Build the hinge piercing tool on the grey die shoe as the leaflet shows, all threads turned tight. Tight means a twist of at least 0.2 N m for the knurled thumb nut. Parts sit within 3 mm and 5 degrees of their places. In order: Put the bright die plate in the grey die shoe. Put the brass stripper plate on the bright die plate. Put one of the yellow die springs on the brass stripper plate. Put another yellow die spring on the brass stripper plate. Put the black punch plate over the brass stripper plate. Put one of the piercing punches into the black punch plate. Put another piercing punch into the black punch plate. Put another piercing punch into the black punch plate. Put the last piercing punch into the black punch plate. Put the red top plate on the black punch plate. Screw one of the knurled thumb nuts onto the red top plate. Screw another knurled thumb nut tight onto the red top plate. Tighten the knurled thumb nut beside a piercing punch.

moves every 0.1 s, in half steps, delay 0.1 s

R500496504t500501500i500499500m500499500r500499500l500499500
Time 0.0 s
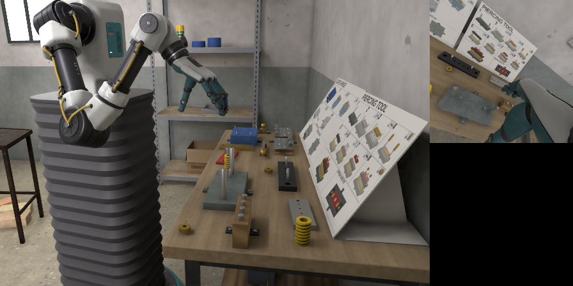C517 R495545469500600500596500471096t515488623i521606624m504606625r487607622l472604602e421554456

R490496505t500512501i500488501m500488500r500488500l500491505
R475494506t500511501i500486501l500492504
R455494508t500514501i500487501m500488500r500489500
R439496513t500502500i500499500m500499500r500494500l501494502
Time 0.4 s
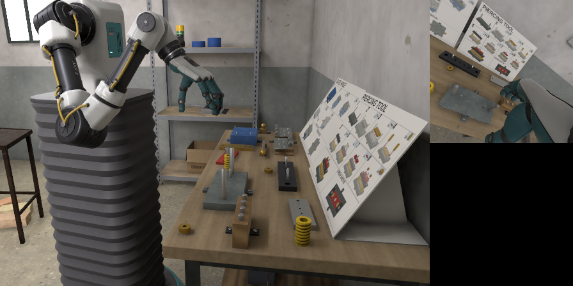C517 R492544469500600500596500471081t515499624i521593625m504595625r487596622l472596607e420553455

R437498513t500512501i500495501m500497500r500493500l500496502
R449500512t500504500i500497500m500495500l500497501
R471500508i500497500m500495500
Ri500499499m500496500
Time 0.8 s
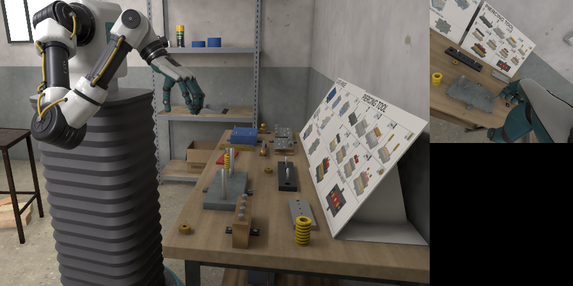C517 R480545471500600500596500470067t515507625i521588626m504590625r488588622l473589609e410550447

Rt500509500i500497500m500498500
Rt501522498i500490500m500494500
Rt500498500i500501500m500499500
Ri500503500
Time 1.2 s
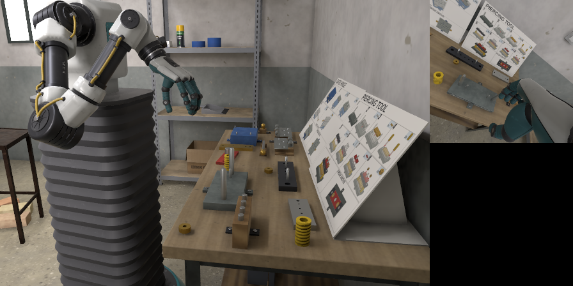C517 R480545471500600500596500471049t516520624i521582626m504585625r488588622l473589609e409550446

hold
R500496504
R499494506
hold
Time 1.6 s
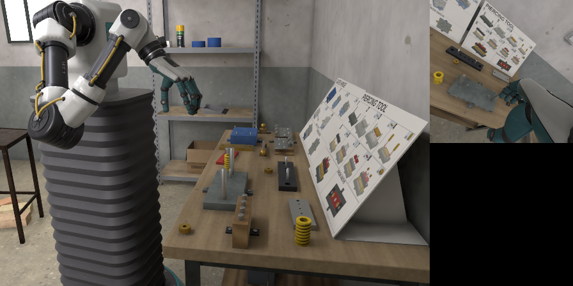C517 R480545471500600500596500471065t515507625i521587626m504587625r488588622l473589609e409550446

R502496504
hold
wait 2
Rt500498500i500504500m500502500r500498500
Rt500492500i501510500m501507500r500482495l501491502
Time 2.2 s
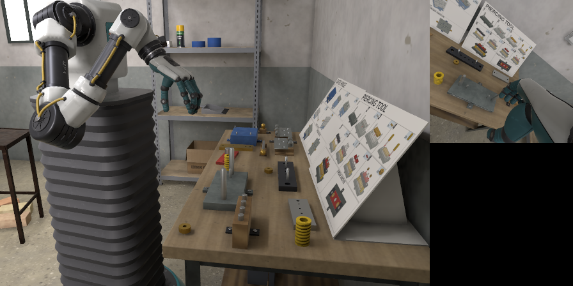C517 R480544471500600500596500471066t515506625i521587626m504587625r488588622l473589609e409550446

Rt500486499i502515499m501513500r501458475l504465496
Rt500484498i502514498m502516500r502457456l507450473
Rm502513500r500474455l505462453
Ri501504499r501493471l501486457
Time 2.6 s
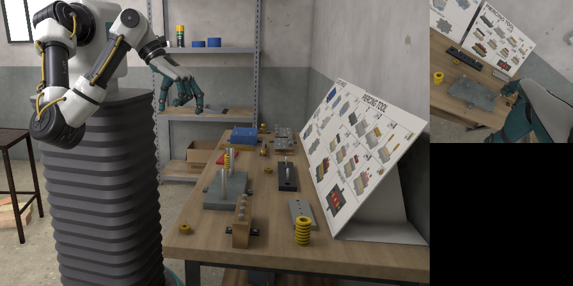C517 R480544471500600500596500471096t515491624i523603625m506602626r488542587l479543594e409550446

Rr501499492l500500479
Rr501500498l500502494
Rr500500498l500501497
Rr500501496l501500498
Rr500500498l500500499
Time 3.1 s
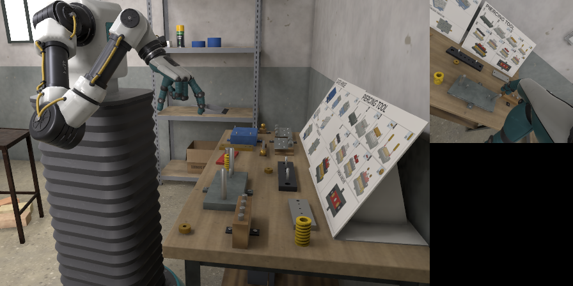C517 R480544471500600500596500471096t515488623i524606624m507607626r490540570l479539562e409550446

Rr500500499
B497501509
B492502525
B486504543
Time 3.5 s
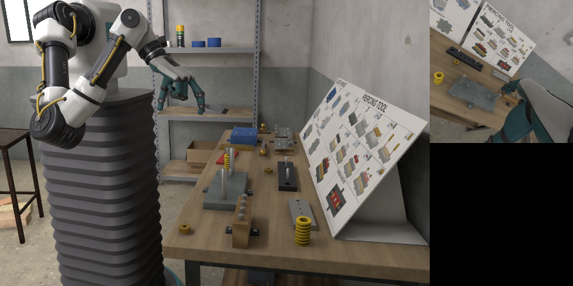C517 R480545472500600500596500471096t515488623i524606624m507607626r490540567l478539560e410550446

B481505556
B478505564
B478505564
B481505557
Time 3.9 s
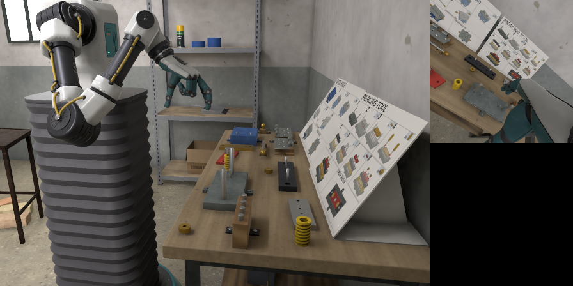C517 R484544488500600500599500486096t515488623i524606624m507607626r490540567l478539560e418550452

B485504545
B491502527
hold
hold
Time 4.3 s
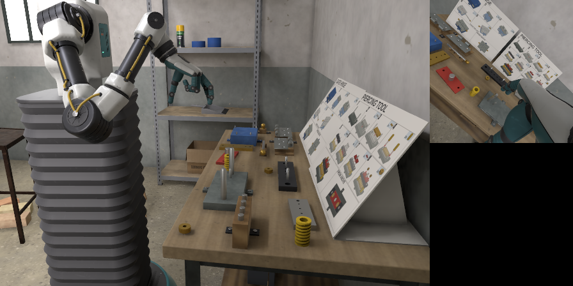C517 R484544502500600500600500498096t515488623i524606624m507607626r490540567l478539560e424550458

hold
hold
hold
hold
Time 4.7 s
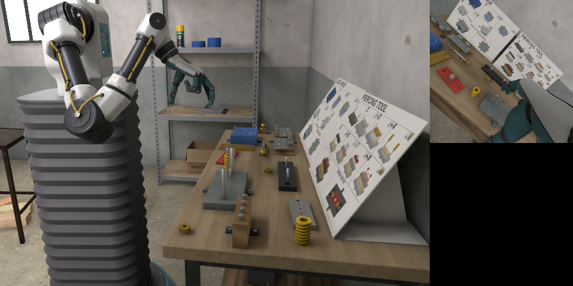C517 R485545502500600500600500499096t515488623i524606624m507607626r490540567l478539560e424550458

hold
hold
hold
hold
hold
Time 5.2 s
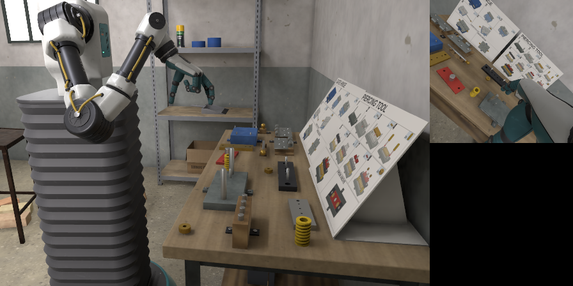C517 R485544502500600500600500499096t515488623i524606624m507607626r490540567l478539560e424550458

hold
R500500504
R500510504e499510494
R500526504e499526492
R500544502e497542492
R500554502e493546491
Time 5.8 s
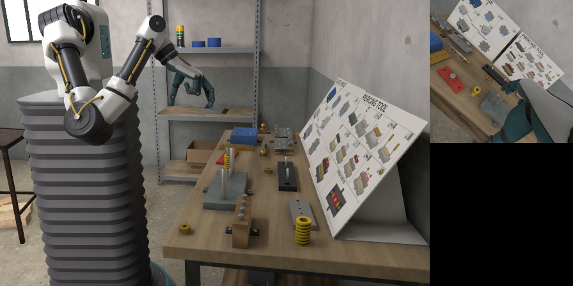C517 R485547502500600500600500499096t515488623i524606624m507607626r490540567l478539560e424553458

R500552502e495546490
R500544502e501542490
R500540504e505540490
R500540504e505538490
